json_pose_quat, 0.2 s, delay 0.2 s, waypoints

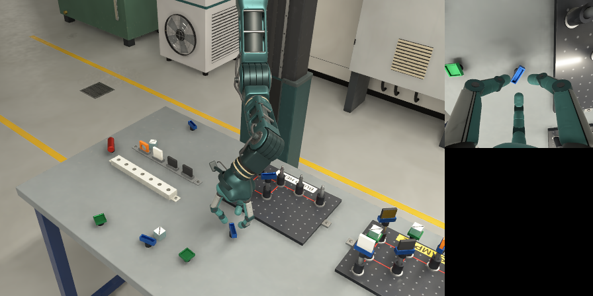R 466 274 919, -1 0 -100, -76 64 0, 36, tips 0 -26 152, 23 13 153, -22 13 153. Base. Camera 1156 784 1768, -63 -51 -59, -64 77 2
{"arm": {"position": [0.466, 0.274, 0.919], "rotation": [0.002, 0.421, -0.907, -0.001], "gripper": 0.036, "thumb": [0.000, -0.026, 0.152], "index": [0.023, 0.013, 0.153], "middle": [-0.022, 0.013, 0.153]}, "base": [0.000, 0.000, 0.000]}

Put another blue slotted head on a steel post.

{"arm": {"position": [0.465, 0.275, 0.911], "rotation": [0.001, 0.422, -0.907, -0.001], "gripper": 0.037, "index": [0.024, 0.014, 0.153], "middle": [-0.023, 0.013, 0.153]}, "base": [0.000, 0.000, -0.001]}
